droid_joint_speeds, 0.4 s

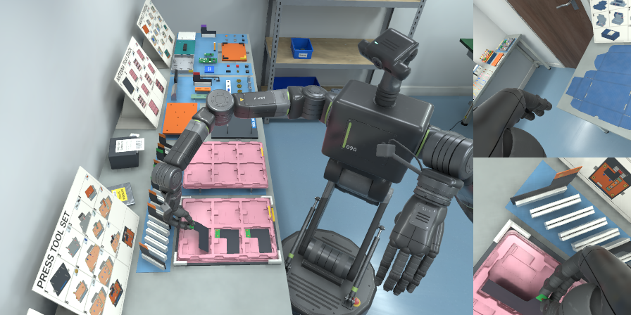R joints 95 52 -111 59 108 -77 60, 514 -404 81, -38 58 -72, 41 -59 -69, 0, tips 15 41 124, 23 52 125, 6 52 125, -10 43 56, -22 42 51. L joints 109 18 -52 57 56 -104 28, 607 165 487, 0 0 -100, -100 0 0, 96, tips 15 12 123, 21 -106 124, 4 -106 125, -13 -107 122, -28 -104 102. Torso joints 291. Base. Camera 1109 106 1095, -64 -37 -67, -53 85 4

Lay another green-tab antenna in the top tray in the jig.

[0.01, -0.01, -0.08, 0.00, 0.05, 0.06, -0.01, 1.00, 0.000, 0.000, 0.000, 0.000, 0.000, 0.000, 0.000, 0.000, 0.000, 0.000, 0.000, 0.000, 0.000, 0.000, 0.000, 0.01, 0.00, 0.00, 0.00, 0.00, 0.00, 0.00, 0.00, 0.000, 0.000, 0.000, 0.000, 0.000, 0.000, 0.000, 0.000, 0.000, 0.000, 0.000, 0.000, 0.000, 0.000, 0.000, -0.002, 0.000, 0.000, 0.000]
